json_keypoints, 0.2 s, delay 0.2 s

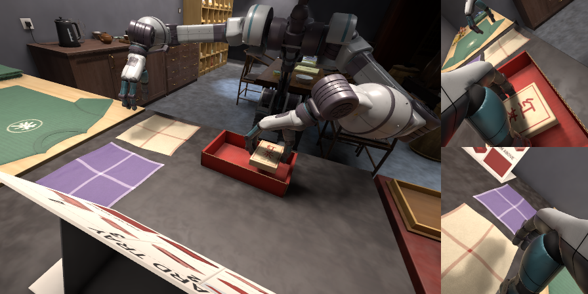R 676 -486 940, -2 -2 -100, 98 19 -3, 75, tips 21 10 153, 30 105 154, 6 106 154. L 710 58 904, 1 0 -100, 6 100 0, 80, tips 22 -5 154, 30 -104 155, 6 -105 154. Base. Camera 1273 85 1271, -78 -27 -56, -38 92 10
{"right": {"points": [678.9, -483.6, 1060.2, 629.6, -495.2, 941.5, 722.6, -477.4, 938.9], "thumb": [21.4, 10.3, 153.2], "index": [30.1, 105.1, 154.2], "middle": [6.0, 105.6, 154.5]}, "left": {"points": [709.0, 58.0, 1023.9, 713.3, 107.2, 903.7, 707.5, 7.8, 904.1], "thumb": [21.5, -4.6, 153.5], "index": [29.9, -104.2, 154.7], "middle": [5.6, -104.9, 154.4]}, "base": [0.0, 0.0, 0.000]}

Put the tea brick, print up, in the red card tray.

{"right": {"points": [678.8, -483.7, 1060.3, 629.8, -495.3, 941.6, 722.4, -477.2, 939.1], "thumb": [21.3, 11.1, 153.2], "index": [30.1, 104.7, 154.2], "middle": [5.9, 105.8, 154.5]}, "left": {"points": [708.0, 59.1, 983.8, 712.0, 100.7, 863.7, 707.1, 16.3, 864.0], "thumb": [22.6, -25.6, 153.4], "index": [29.7, -90.7, 153.9], "middle": [5.7, -97.5, 153.5]}, "base": [-0.1, 0.0, 0.000]}
